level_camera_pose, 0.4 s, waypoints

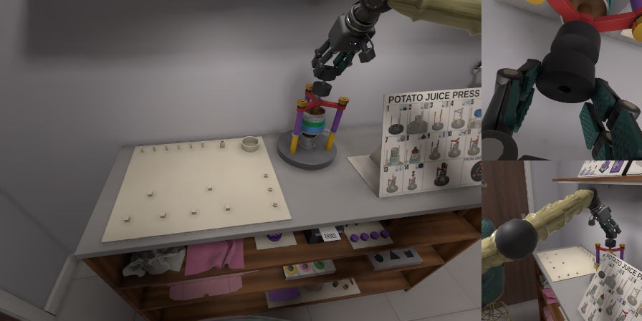R 253 213 662, -8 81 58, -99 0 -13, 56. Base. Head -3 41. Camera 526, 0 66 75, 100 0 0
R563553415492581558401500487056 B500500500 E500500

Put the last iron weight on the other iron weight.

R561557415492581558401500487044
